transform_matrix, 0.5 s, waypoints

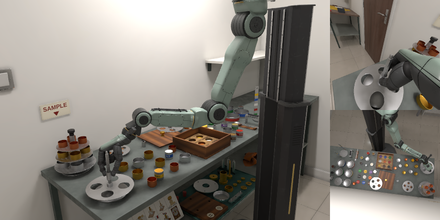R 733 121 95, 13 35 -93, 94 -34 1, 5, tips 20 40 148, 21 76 150, 8 54 76, -14 51 68. Camera 683 1171 657, -17 -94 -28, -98 19 -4
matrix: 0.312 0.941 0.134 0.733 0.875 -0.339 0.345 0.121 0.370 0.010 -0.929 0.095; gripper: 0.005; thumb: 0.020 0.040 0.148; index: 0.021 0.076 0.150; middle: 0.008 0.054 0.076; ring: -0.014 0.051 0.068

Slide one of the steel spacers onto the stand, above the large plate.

matrix: 0.312 0.940 0.138 0.733 0.875 -0.341 0.344 0.121 0.371 0.013 -0.929 0.078; gripper: 0.000; thumb: 0.021 0.052 0.145; index: 0.022 0.063 0.146; middle: 0.008 0.053 0.077
